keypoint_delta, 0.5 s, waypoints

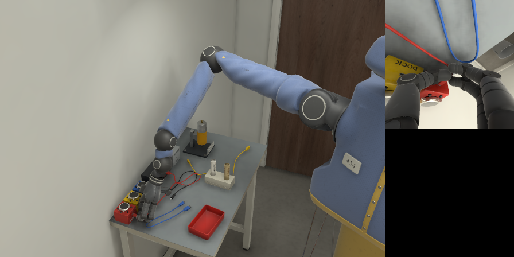R -236 1217 1195, -38 89 -27, 27 -17 -95, 0, tips 0 -8 158, 15 5 160, -15 8 160. Base. Camera 1243, -1 54 84, 100 2 0

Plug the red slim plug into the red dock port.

R499499499499502505502500496t500500499i500499500m500495499 B500500500
